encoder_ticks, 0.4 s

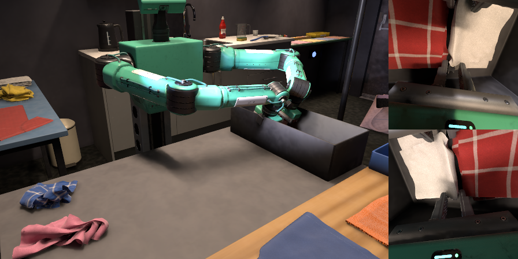R joints 85 -14 -94 67 107 -86 -11, 456 242 30, -35 5 -94, 94 3 -35, 24. L joints 84 66 -92 112 101 -95 -44, 453 348 30, -34 -7 -94, -94 0 34, 22. Torso joints 451. Base. Camera 1240 -584 534, -78 49 -40, 54 84 -2
3017,1887,978,2812,3271,1073,1921,24,3001,2803,1002,3318,3201,969,1546,22,451,0,0,2048

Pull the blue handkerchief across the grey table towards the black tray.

3021,1886,982,2806,3273,1067,1918,24,3006,2796,1005,3309,3207,958,1545,22,451,0,0,2048
